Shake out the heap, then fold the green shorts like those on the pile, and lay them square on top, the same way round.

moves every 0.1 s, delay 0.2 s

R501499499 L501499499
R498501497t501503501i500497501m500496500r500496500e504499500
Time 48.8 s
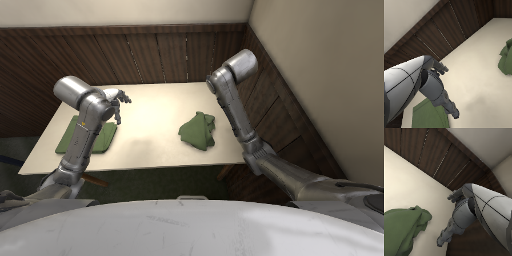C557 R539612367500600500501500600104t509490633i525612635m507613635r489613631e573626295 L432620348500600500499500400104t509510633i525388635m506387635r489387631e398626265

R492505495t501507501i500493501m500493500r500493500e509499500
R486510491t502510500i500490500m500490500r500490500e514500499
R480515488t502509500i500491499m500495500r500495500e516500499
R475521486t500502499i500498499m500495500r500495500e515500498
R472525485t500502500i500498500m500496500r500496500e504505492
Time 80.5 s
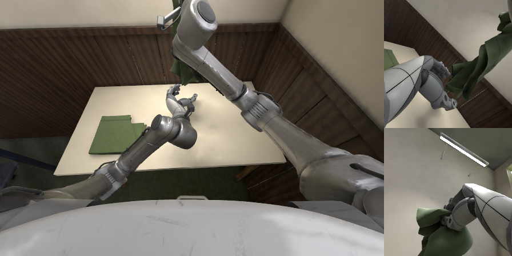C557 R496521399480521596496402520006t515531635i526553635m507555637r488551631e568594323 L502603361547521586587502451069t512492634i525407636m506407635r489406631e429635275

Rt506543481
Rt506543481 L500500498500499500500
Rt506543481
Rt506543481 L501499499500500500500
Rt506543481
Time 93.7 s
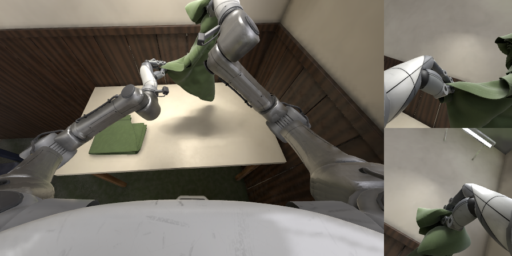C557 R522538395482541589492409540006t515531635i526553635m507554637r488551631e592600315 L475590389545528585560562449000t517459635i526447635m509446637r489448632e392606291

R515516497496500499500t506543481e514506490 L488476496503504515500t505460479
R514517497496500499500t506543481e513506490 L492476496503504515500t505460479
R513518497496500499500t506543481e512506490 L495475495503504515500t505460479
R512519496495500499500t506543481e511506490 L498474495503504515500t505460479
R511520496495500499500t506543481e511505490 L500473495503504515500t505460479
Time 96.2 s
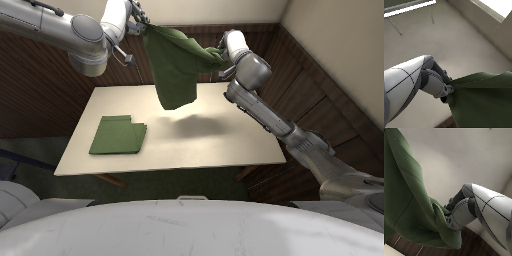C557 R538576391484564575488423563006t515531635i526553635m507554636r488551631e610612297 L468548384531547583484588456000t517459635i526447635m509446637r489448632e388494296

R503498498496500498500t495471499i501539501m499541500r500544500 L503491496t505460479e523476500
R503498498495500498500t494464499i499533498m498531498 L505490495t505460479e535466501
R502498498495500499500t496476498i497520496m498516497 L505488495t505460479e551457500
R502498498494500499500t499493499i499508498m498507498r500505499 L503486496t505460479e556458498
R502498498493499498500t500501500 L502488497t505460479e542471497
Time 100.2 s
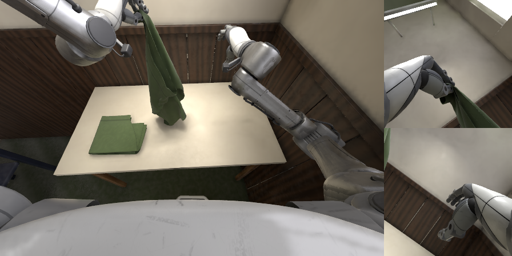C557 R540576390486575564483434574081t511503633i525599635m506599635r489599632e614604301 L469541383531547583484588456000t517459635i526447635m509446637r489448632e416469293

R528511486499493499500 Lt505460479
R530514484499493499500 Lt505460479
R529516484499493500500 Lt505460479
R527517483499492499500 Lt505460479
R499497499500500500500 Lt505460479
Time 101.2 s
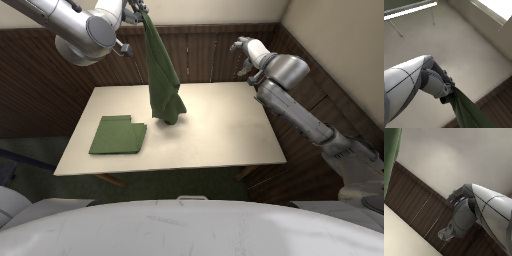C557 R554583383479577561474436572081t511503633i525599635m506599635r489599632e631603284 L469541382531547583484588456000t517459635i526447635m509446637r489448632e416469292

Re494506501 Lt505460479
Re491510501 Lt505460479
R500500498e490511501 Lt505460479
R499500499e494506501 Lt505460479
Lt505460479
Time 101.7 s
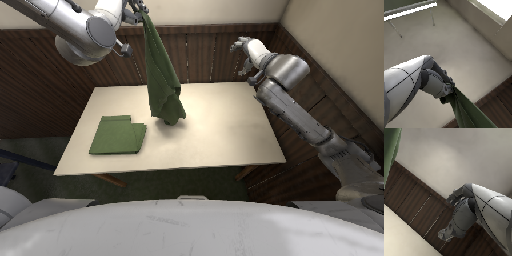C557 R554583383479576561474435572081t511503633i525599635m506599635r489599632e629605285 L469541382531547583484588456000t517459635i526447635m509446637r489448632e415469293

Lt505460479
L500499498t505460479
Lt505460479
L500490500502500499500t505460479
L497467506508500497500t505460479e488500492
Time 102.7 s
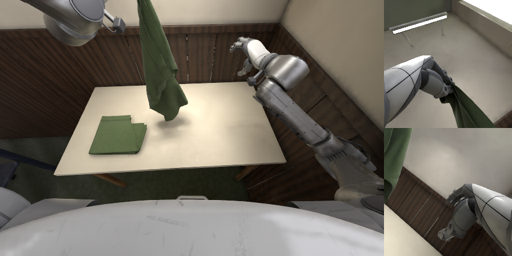C557 R554583383479576561474436572081t511503633i525599635m506599635r489599632e628607285 L467521387533532589489595470000t517459635i526447635m509446637r489448632e409469288

Lt505460479
Lt505460479
Lt505460479
L499498497t505460479
Lt505460479
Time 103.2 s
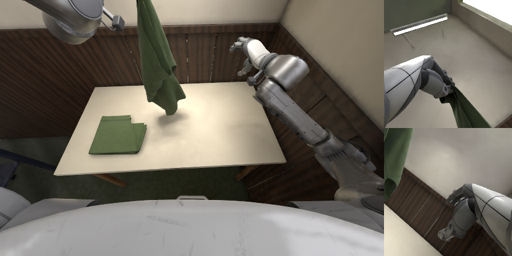C557 R554583383479576561474436572081t511503633i525599635m506599635r489599632e628607284 L467521387533531589489595471000t517459635i526447635m509446637r489448632e408469287

L500498498t505460479
Lt505460479
Lt505460479
Lt505460479
Lt505460479
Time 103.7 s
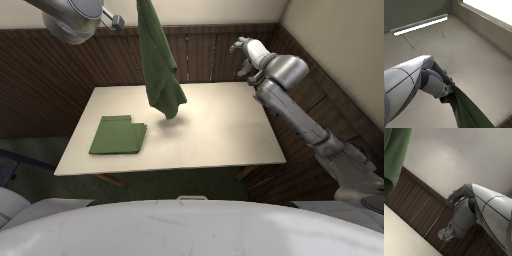C557 R554583383479576561474436572081t511503633i525599635m506599635r489599632e628607284 L467521387533531589489595471000t517459635i526447635m509446637r489448632e408469287

Lt505460479
Lt505460479
Lt505460479
Lt505460479
Lt505460479
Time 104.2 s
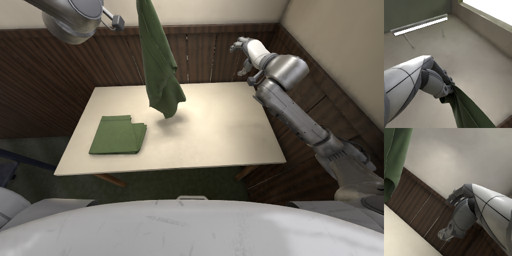C557 R554583383479576561474436572081t511503633i525599635m506599635r489599632e628607284 L467521387533531589489595471000t517459635i526447635m509446637r489448632e408469287

Lt505460479
Lt505460479
Lt505460479
Lt505460479
Lt505460479
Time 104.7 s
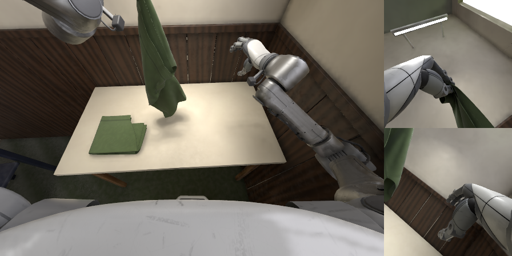C557 R554583383479576561474436572081t511503633i525599635m506599635r489599632e628607284 L467521387533531589489595471000t517459635i526447635m509446637r489448632e408469287

Lt505460479
Lt505460479
Lt505460479
Lt505460479
Lt505460479
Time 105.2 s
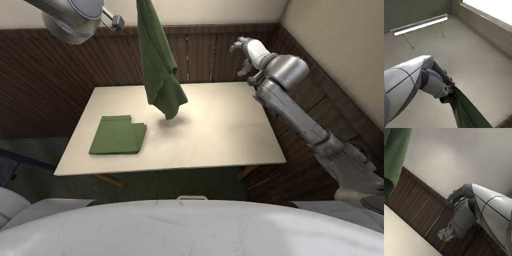C557 R554583383479576561474436572081t511503633i525599635m506599635r489599632e628607284 L467521387533531589489595471000t517459635i526447635m509446637r489448632e408469287

Lt505460479
Lt505460479
Lt505460479
Lt505460479
Lt505460479
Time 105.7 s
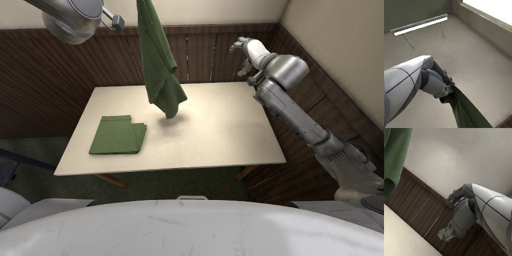C557 R554583383479576561474436572081t511503633i525599635m506599635r489599632e628607284 L467521387533531589489595471000t517459635i526447635m509446637r489448632e408469287

Lt505460479
Lt505460479
Lt505460479
Lt505460479
Lt505460479
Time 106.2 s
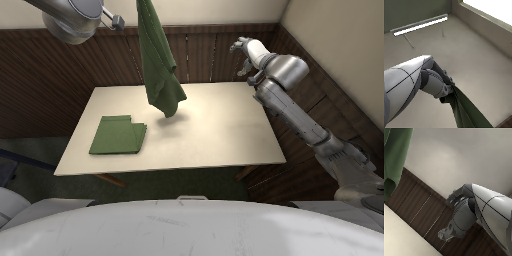C557 R554583383479576561474436572081t511503633i525599635m506599635r489599632e628607284 L467521387533531589489595471000t517459635i526447635m509446637r489448632e408469287

Lt505460479
Lt505460479
Lt505460479
Lt505460479
Lt505460479
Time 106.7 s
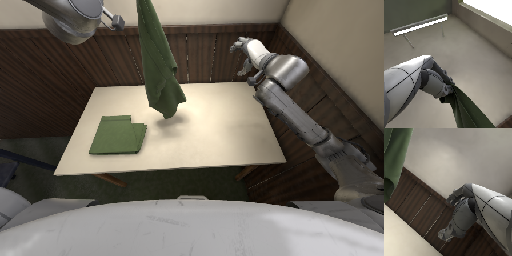C557 R554583383479576561474436572081t511503633i525599635m506599635r489599632e628607284 L467521387533531589489595471000t517459635i526447635m509446637r489448632e408469287

Lt505460479
Lt505460479
L500499498500502500500t505460479
L500499497500504500500t505460479e488508500
L500499497499507500500t505460479e477515498
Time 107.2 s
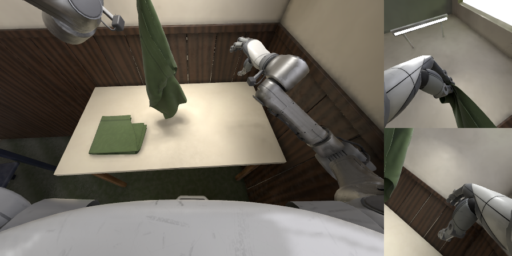C557 R554583383479576561474436572081t511503633i525599635m506599635r489599632e628607284 L467521387533531589489595471000t517459635i526447635m509446637r489448632e408469287

L500498498499511501500t505460479e470519497
L500498498498514501500t505460479e467523496
L501498497498515501500t505460479e466527496
L502498497498516501500t505460479e468530498
L502498497498517501500t505460479e472530500
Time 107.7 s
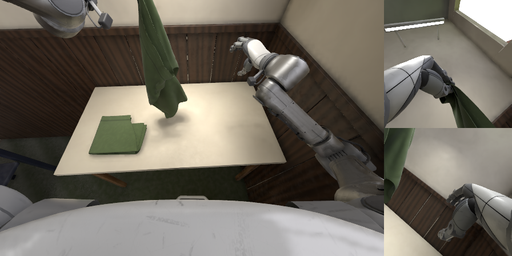C557 R554583383479576561474436572081t511503633i525599635m506599635r489599632e628606285 L469521386548534581482594471000t517459635i526447635m509446637r489448632e396476285

L502498497498517501500t505460479e475531502
L502498498498517501500t505460479e478532504
L501498498499515501500t505460479e483530507
L501498498499513501500t505460479
L502498498499510501500t505460479
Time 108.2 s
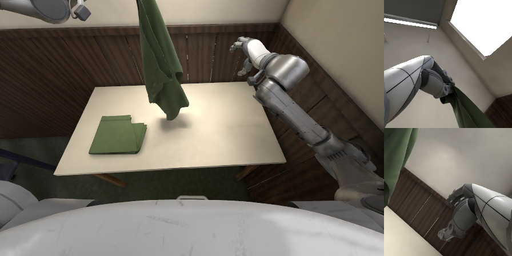C557 R554583383479576561474436572081t511503633i525599635m506599635r489599632e628606285 L471521385569539562471592474000t517459635i525447635m509446637r489448632e381491284

L502498497499508500500t505460479
L502499497t505460479
Lt505460479
Lt505460479
Lt505460479
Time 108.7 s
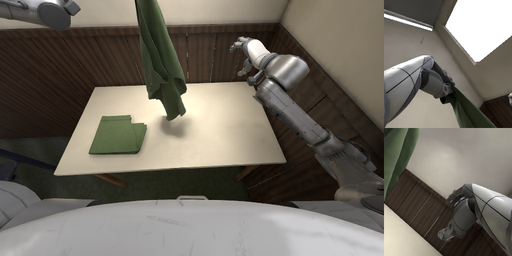C557 R554583383479576561474436572081t511503633i525599635m506599635r489599632e628607284 L472521385576540551467591477000t517459635i525447635m509446637r489448632e378498285

Lt505460479
Lt505460479
L501498498t505460479
L502498499t505460479
Lt505460479
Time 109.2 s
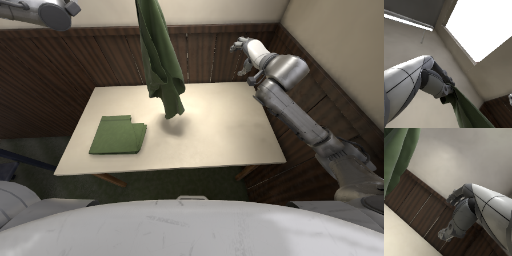C557 R554583383479576561474436572081t511503633i525599635m506599635r489599632e628607284 L472521385576540551467592477000t517459635i525447635m509446637r489448632e378498286

Lt505460479
Lt505460479
Lt505460479
Lt505460479
Lt505460479e495512503
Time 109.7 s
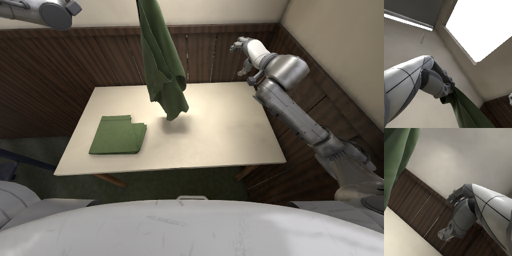C557 R554583383479576561474436572081t511503633i525599635m506599635r489599632e628607284 L472521385576540551467592477000t517459635i525447635m509446637r489448632e378498286

Lt505460479e489523503
Lt505460479e488527504
Lt505460479e490527505
Lt505460479e492525505
Lt505460479e492527505
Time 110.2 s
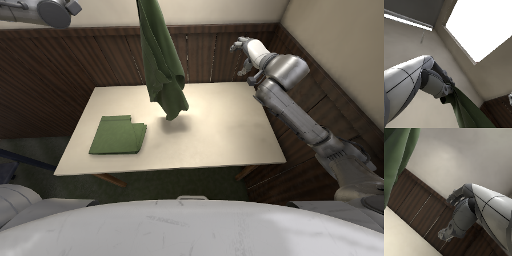C557 R554583383479576561474436572081t511503633i525599635m506599635r489599632e628607284 L472521385576540551467591477000t517459635i525447635m509446637r489448632e374506286

Lt505460479e493526505
Lt505460479e494526505
Lt505460479e495528506
Lt505460479e496530507
Lt505460479e497530507
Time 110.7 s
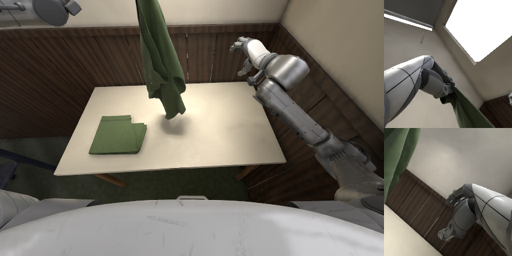C557 R554583383479576561474436572081t511503633i525599635m506599635r489599632e628607284 L472521385576540551467591477000t517459635i525447635m509446637r489448632e369519287

Lt505460479e499529508
Lt505460479e501528509
Lt505460479e500525506
Lt505460479
Lt505460479
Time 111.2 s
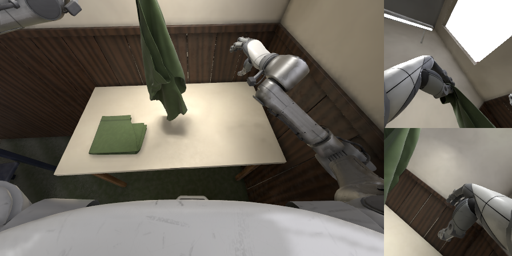C557 R554583383479576561474436572081t511503633i525599635m506599635r489599632e628607284 L472521385576540551467592477000t517459635i525447635m509446637r489448632e367534289

Lt505460479
Lt505460479
Lt505460479
Lt505460479
Lt505460479
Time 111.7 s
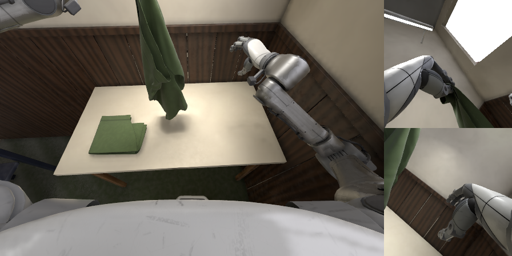C557 R554583383479576561474436572081t511503633i525599635m506599635r489599632e628606285 L472521385576540551467592477000t517459635i525447635m509446637r489448632e367536290

Lt505460479
Lt505460479
Lt505460479
Lt505460479
Lt505460479
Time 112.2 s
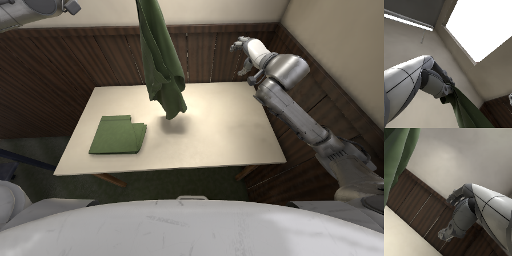C557 R554583383479576561474436572081t511503633i525599635m506599635r489599632e628606285 L472521385576540551467592477000t517459635i525447635m509446637r489448632e367536290

Lt505460479
Lt505460479
Lt505460479
Lt505460479
Lt505460479
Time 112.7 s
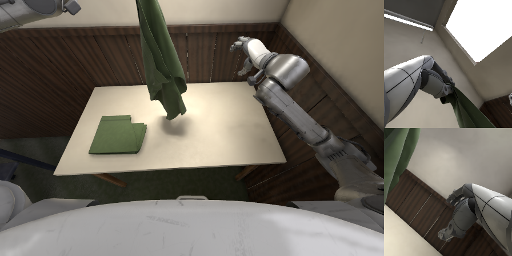C557 R554583383479576561474436572081t511503633i525599635m506599635r489599632e628606285 L472521385576540551467592477000t517459635i525447635m509446637r489448632e367536290

Lt505460479
Lt505460479
Lt505460479
Lt505460479
Lt505460479
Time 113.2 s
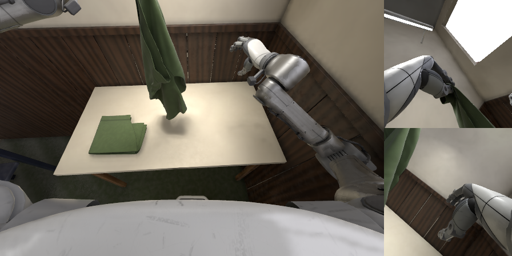C557 R554583383479576561474436572081t511503633i525599635m506599635r489599632e628606285 L472521385576540551467592477000t517459635i525447635m509446637r489448632e367536290

Lt505460479
Lt505460479
Lt505460479
Lt505460479
Lt505460479
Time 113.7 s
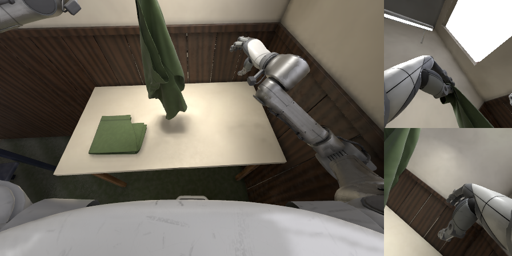C557 R554583383479576561474436572081t511503633i525599635m506599635r489599632e628606285 L472521385576540551467592477000t517459635i525447635m509446637r489448632e367536290

Lt505460479
Lt505460479
Lt505460479
Lt505460479
Lt505460479
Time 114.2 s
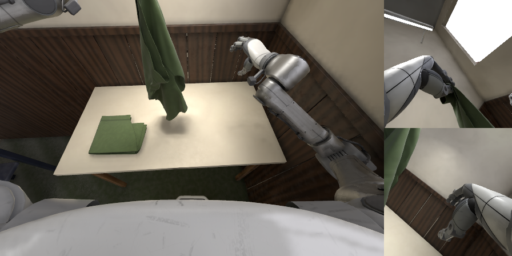C557 R554583383479576561474436572081t511503633i525599635m506599635r489599632e628606285 L472521385576540551467592477000t517459635i525447635m509446637r489448632e367536290

Lt505460479
Lt505460479
Lt505460479
Lt505460479
Lt505460479
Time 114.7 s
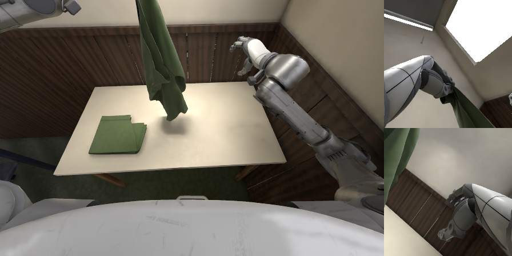C557 R554583383479576561474436572081t511503633i525599635m506599635r489599632e628606285 L472521385576540551467592477000t517459635i525447635m509446637r489448632e367536290

Lt505460479
Lt505460479
Lt505460479
Lt505460479
Lt505460479
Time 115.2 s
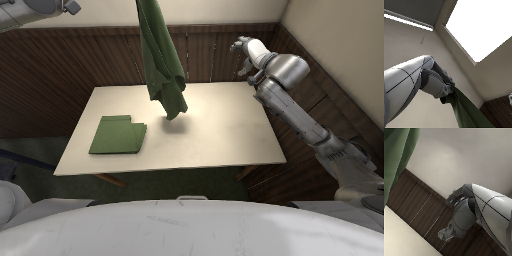C557 R554583383479576561474436572081t511503633i525599635m506599635r489599632e628606285 L472521385576540551467592477000t517459635i525447635m509446637r489448632e367536290

Lt505460479
Lt505460479
Lt505460479
Lt505460479
Lt505460479
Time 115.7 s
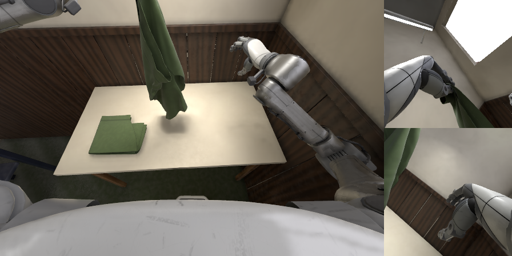C557 R554583383479576561474436572081t511503633i525599635m506599635r489599632e628606285 L472521385576540551467592477000t517459635i525447635m509446637r489448632e367536290

Lt505460479
Lt505460479
Lt505460479
Lt505460479
L502506497498501503500t505460479
L504518497495502508500t505460479
L505526498494502510500t505460479
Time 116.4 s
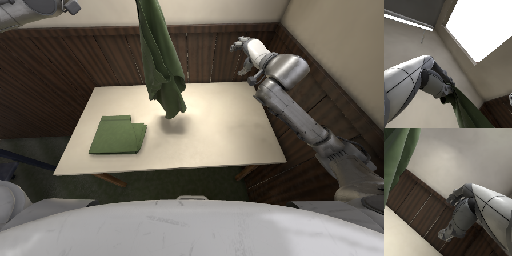C557 R554583383479576561474436572081t511503633i525599635m506599635r489599632e628606285 L472521385576541551466591477000t517459635i525447635m509446637r489448632e367536290

L506526497494502511500t505460479
L506524497495501511500t505460479
L506521497496501511500t505460479
L505520497496501510500t505460479e504496506
L504518498496500510500t505460479
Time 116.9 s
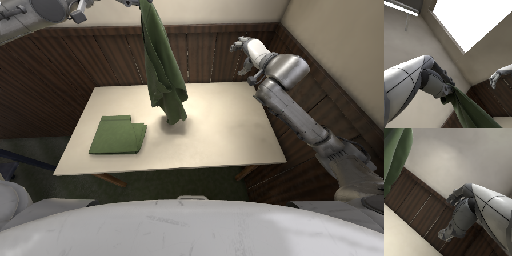C557 R554583383479577561474436572081t511503633i525599635m506599635r489599632e628606284 L474534384569558544451582470000t517459635i525447635m509446637r489448632e368541292

L503516499497499509500t505460479
L502514501498499509500t505460479
L502512503499497509500t505460479
L502508505501496508500t505460479
L502504506502495506500t505460479
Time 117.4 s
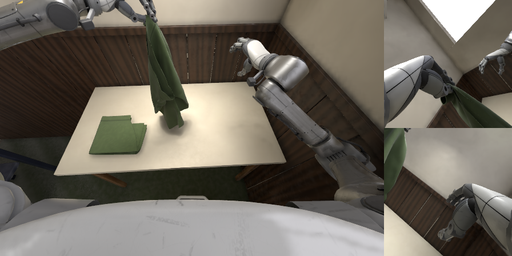C557 R554583383479576561474436572081t511503633i525599635m506599635r489599632e628607284 L475547385556573540436568465000t517459635i526447635m509446637r489448632e370539294

L502500508503493505500t505460479e506511510
L501497509504492504500t505460479e507518511
L501493510505491501500t505460479e507524512
L501490509506491499500t505460479e508525511
L500488507506492498500t505460479
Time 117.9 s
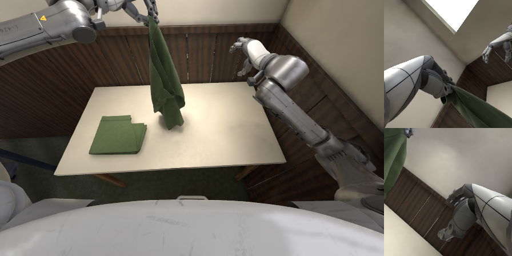C557 R554583383479576561474436572081t511503633i525599635m506599635r489599632e628607284 L475549390544576548434563460000t517459635i526447635m509446637r489448632e372542298

L500488505505493497500t505460479
L500487504505494496500t505460479
L499488503505494496500t505460479
L499488503505494495500t505460479
L498487503505493495500t505460479
